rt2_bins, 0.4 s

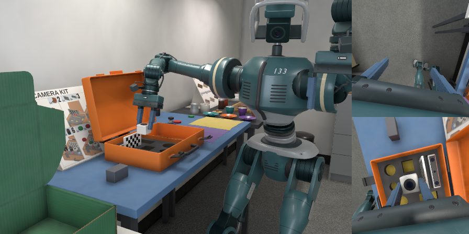R 427 -328 131, 28 7 -96, 26 -97 0, 41. L 461 351 299, 0 0 -100, 0 -100 0, 110. Base. Camera 1197 533 417, -72 -66 -21, -67 74 1

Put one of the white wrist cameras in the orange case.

0 158 140 98 128 128 128 175 128 128 128 128 128 128 0 128 128 128
